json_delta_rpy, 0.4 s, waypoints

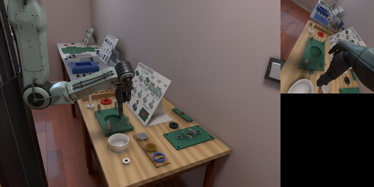R 352 167 927, 0 2 -100, 0 100 2, 79, tips 19 -11 148, 19 122 149, 8 53 89, -13 49 79. Base. Camera 391 -726 1397, 6 91 -40, 100 -5 3

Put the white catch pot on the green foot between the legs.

{"arm": {"position": {"x": -9.1, "y": -81.9, "z": -55.2}, "rotation": {"roll": -0.9, "pitch": -0.2, "yaw": 0.0}, "grip": 0.69, "thumb": {"thumb_x": 0.3, "thumb_y": -0.2, "thumb_z": 0.1}, "index": {"index_x": 0.1, "index_y": 0.1, "index_z": 0.0}, "middle": {"middle_x": 0.0, "middle_y": 0.0, "middle_z": 0.1}, "ring": {"ring_x": 0.0, "ring_y": 0.0, "ring_z": 0.1}}}
